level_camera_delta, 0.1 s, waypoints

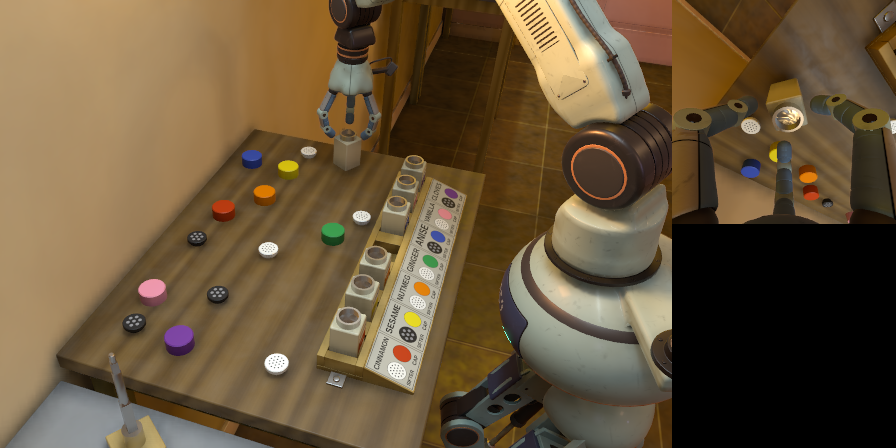R 49 632 1142, 0 100 0, -8 0 -100, 61, tips 0 -39 146, 33 19 146, -33 20 146. Base. Camera 1570, 2 61 79, 100 -4 0

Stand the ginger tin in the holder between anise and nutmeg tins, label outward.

R501515499500501500492t500504500i497499500m504498500 B500500500
